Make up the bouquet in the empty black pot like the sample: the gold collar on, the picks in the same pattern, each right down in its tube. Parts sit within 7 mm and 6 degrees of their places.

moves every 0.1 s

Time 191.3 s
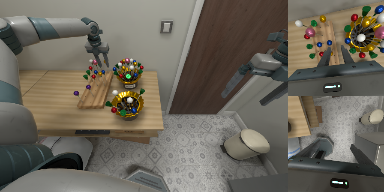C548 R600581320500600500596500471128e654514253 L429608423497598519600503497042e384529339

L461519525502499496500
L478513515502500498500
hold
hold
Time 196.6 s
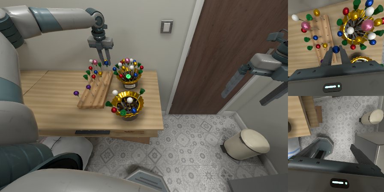C548 R600581320500600500596500471128e654514254 L439598413493599508600507497028e390523341

L559492463488499506500e549485521
L560496465488500506500e553490522
L561499467489500506500e556494522
L561502469489500506500e558498521
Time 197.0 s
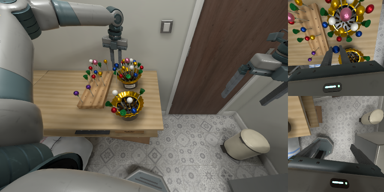C548 R599581320500600500596500471128e654514254 L459596401485599495599514496028e406518348

L561505470490500505500e560501520
L560509470490500505500e560504517
L558513471491500504500
L552518472492500504500
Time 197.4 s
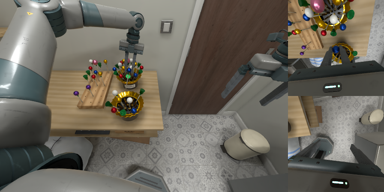C548 R599581320500600500596500471128e653514253 L479599391479596483598520494028e425518353

L543523474494500503500
L527526477496500502500
L513525483
L502517489
